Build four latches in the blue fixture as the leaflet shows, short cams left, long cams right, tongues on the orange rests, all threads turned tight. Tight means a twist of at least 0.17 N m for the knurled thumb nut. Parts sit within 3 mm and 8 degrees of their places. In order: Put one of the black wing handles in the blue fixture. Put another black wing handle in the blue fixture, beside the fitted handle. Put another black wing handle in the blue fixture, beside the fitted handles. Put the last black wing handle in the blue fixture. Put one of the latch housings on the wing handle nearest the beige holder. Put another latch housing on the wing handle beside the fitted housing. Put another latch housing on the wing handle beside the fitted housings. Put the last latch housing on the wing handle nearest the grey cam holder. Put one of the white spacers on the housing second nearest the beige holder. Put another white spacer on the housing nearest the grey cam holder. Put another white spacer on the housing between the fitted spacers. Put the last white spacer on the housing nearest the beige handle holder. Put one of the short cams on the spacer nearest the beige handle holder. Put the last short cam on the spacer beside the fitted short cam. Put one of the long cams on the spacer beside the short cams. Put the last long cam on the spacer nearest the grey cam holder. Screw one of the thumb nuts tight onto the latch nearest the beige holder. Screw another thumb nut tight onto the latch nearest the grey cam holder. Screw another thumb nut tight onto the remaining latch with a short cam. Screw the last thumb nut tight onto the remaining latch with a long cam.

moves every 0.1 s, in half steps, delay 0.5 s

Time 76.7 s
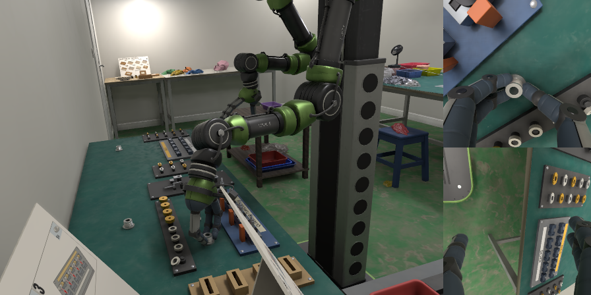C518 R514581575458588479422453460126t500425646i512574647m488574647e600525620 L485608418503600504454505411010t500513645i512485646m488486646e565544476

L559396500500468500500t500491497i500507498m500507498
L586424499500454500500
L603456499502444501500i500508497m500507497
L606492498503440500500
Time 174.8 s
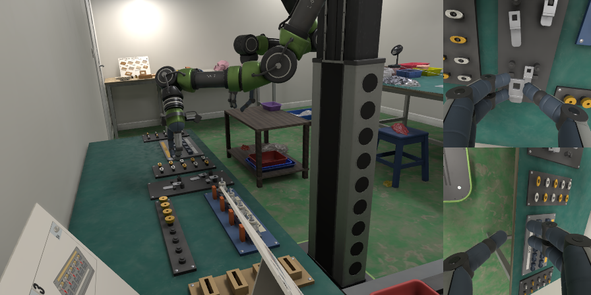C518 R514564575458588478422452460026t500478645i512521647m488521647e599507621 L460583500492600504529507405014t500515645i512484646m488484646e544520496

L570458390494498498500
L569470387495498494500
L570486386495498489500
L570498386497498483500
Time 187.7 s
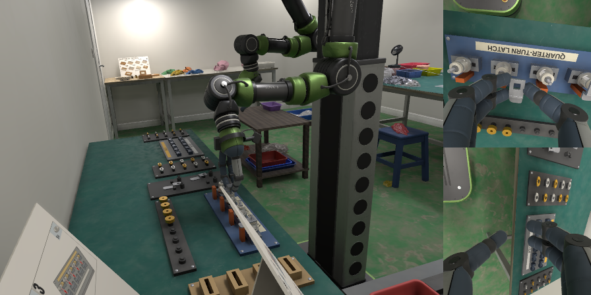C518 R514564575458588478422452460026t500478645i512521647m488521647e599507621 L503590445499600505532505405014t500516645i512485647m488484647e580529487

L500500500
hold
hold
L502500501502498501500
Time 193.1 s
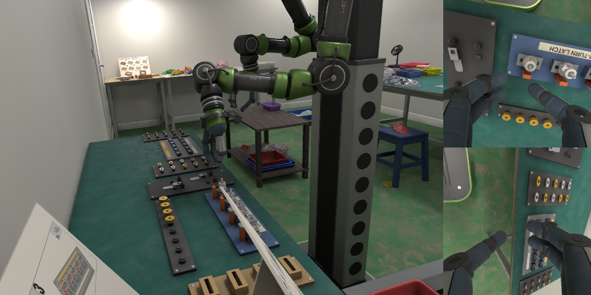C518 R514564575458588478422452460026t500478645i512521647m488521647e599507621 L490583478492600504538507408028t500523645i512478647m488478647e574529488

L475574568499496484500
L486564541499498487500
L495544518
hold
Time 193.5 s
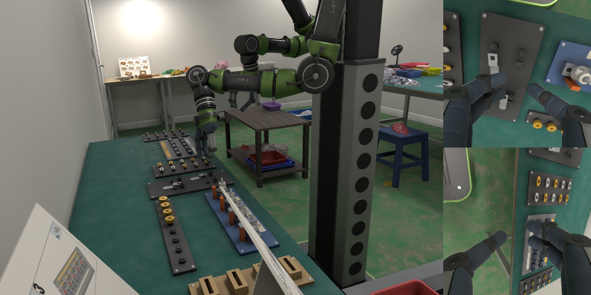C518 R514564575458588478422452460026t500478645i512521647m488521647e599507621 L482588500489599504541508409028t500523645i512478647m488478647e566528492

hold
L501500498500500500500
hold
hold
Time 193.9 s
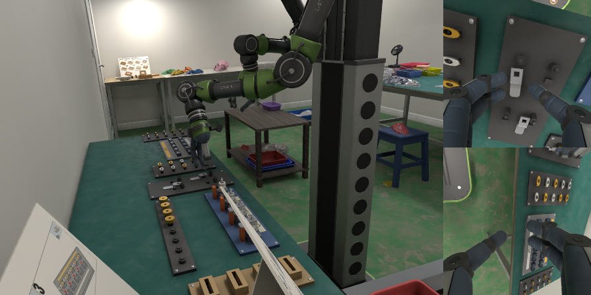C518 R514564575458588478422452460026t500478645i512521647m488521647e599507622 L478600511498600504543504410028t500523645i512478647m488478647e551523498

hold
L502510501
L502522501
L504530501
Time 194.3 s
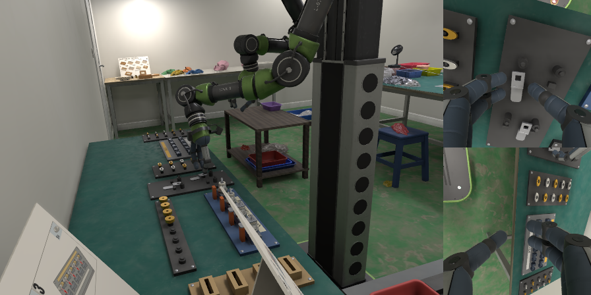C518 R514564575458588478422452460026t500478645i512521647m488521647e599507621 L478601511498600504543504410028t500523645i512478647m488478647e551523498

L503528500
L503520500
hold
hold
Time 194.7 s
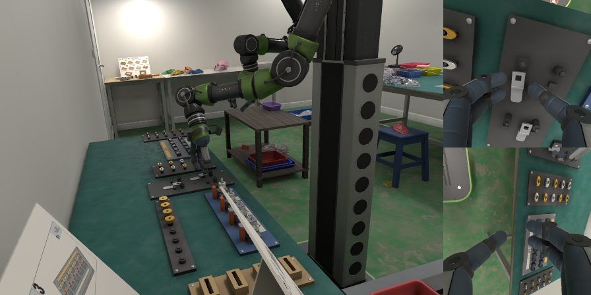C518 R514564575458588478422452460026t500478645i512521647m488521647e599507621 L478603511498600504543504410028t500523645i512478647m488478647e550523499

hold
hold
hold
Lt500501500
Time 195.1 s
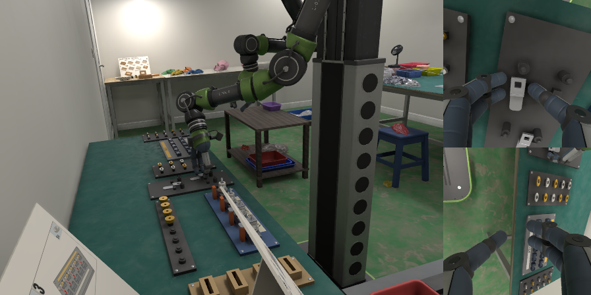C518 R514564575458588478422452460026t500478645i512521647m488521647e599507621 L478607511498600504543504410028t500523645i512478647m488478647e549522499

L502500497
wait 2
L503500500
hold
Lt500501501
Lt500497501i500505500m500505500
Lt500496501i500506500m500506500
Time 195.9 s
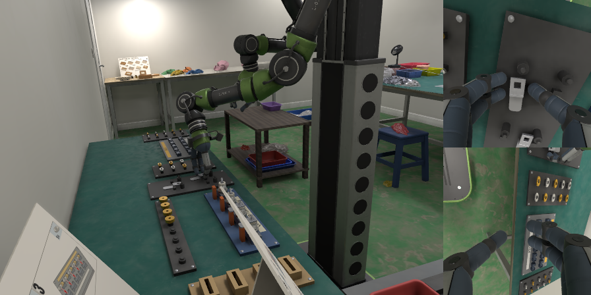C518 R514564575458588478422452460026t500478645i512521647m488521647e599507621 L478607511498600504543504410028t500523645i512478647m488478647e549522499

Lt500495500
Lt500494500i500506500m500506500
Lt500494500i500506500m500506500
Lt500497500i500506500m500506500
Lt500496499i500503499m500503499
Lt500492496i500505497m500505497
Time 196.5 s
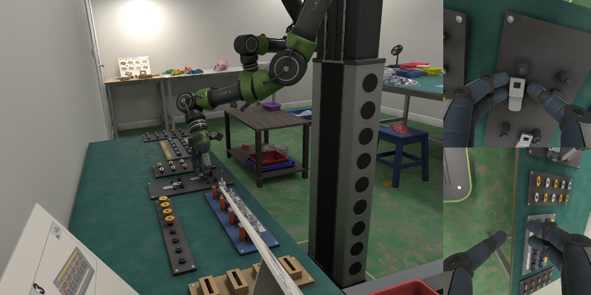C518 R514564575458588478422452460026t500478645i512521647m488521647e599507621 L478607511498600504543504410022t500521646i512482647m488482647e549522499

Lt500488495i500508496m500508496
Lt500488495
hold
hold
Li500509497m500509497
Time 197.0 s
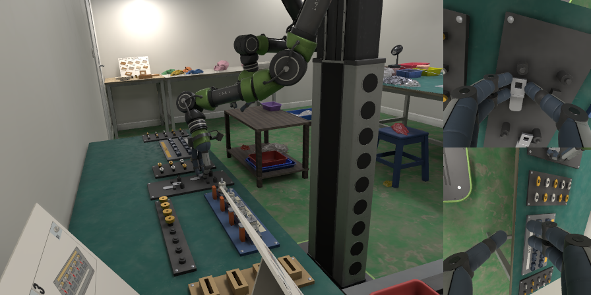C518 R514564575458588478422452460026t500478645i512521647m488521647e599507621 L478607511498600504543504410016t500518646i512486648m488485648e549522499

hold
L501496498
L502478497
L504458491
L512434469
L522420444500502500500
L533426418500504500500
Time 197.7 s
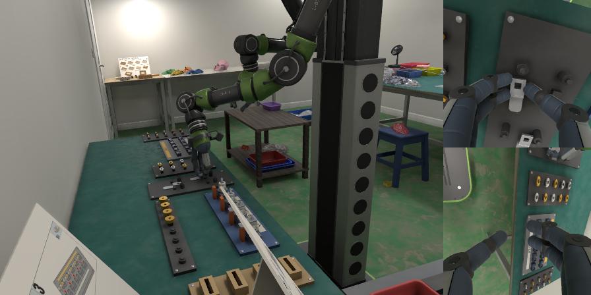C518 R514564575458588478422452460026t500478645i512521647m488521647e599507621 L478607511498600504543504410014t500517645i512486647m488485647e549522499

L540440401500506500500
L545462387500508500500
L546478381500508500500
L548490380500508500500
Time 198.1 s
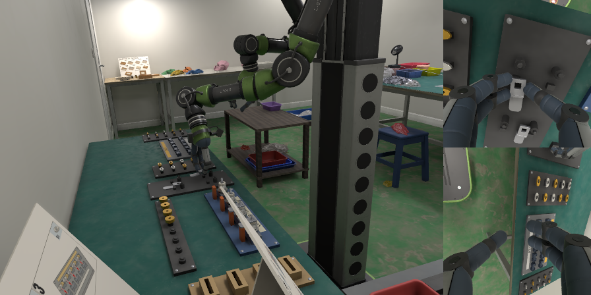C518 R514564575458588478422452460026t500478645i512521647m488521647e599507621 L478601510498600504543504410014t500517645i512486647m488485647e552523498

L548494380498506499500
L548498380497506500500
L546500381497506500500
L545504387497508500500
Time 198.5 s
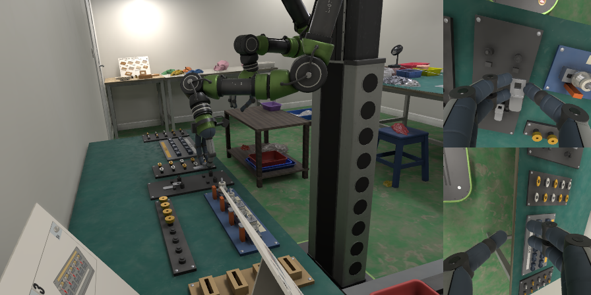C518 R514564575458588478422452460026t500478645i512521647m488521647e599507621 L484590494498600505540505409014t500517645i512486647m488485647e563527492

L539510398
L530516426
L518520454499502502500
L509516480
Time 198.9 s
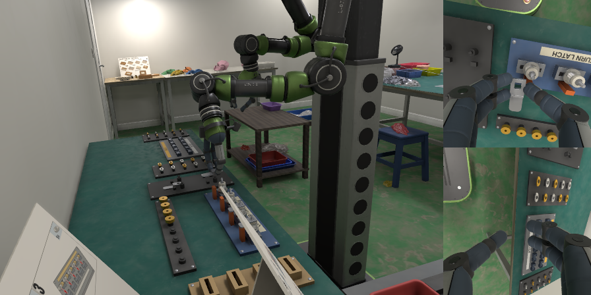C518 R514564575458588478422452460026t500478645i512521647m488521647e599507621 L492589474499600505536505407014t500517645i512486647m488485647e573529488

hold
hold
L502500501498500499500
hold
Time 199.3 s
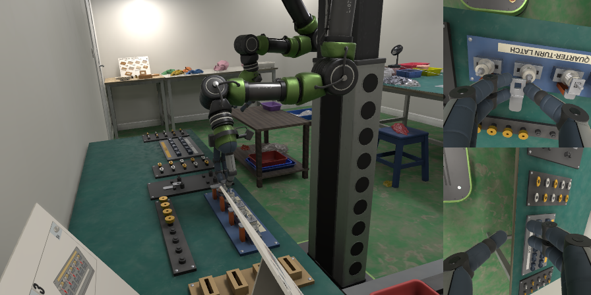C518 R514564574458588478422452460026t500478645i512521647m488521647e599507621 L499591456499600505533505406014t500517645i512486647m488485647e578529487

hold
L500502500
L500504500502498501500
L500508500503498502500
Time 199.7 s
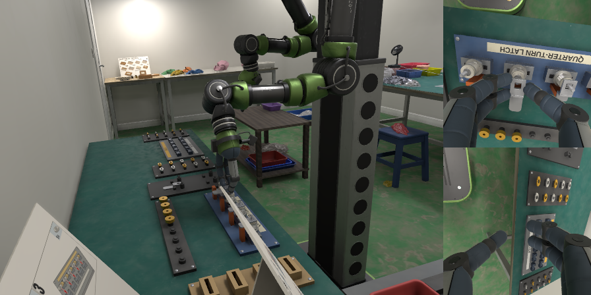C518 R514564575458588478422452460026t500478645i512521647m488521647e599507621 L500593454498600505532505406014t500517645i512486647m488485647e579529487

L502510501
L502512501
L502512501
L500512500
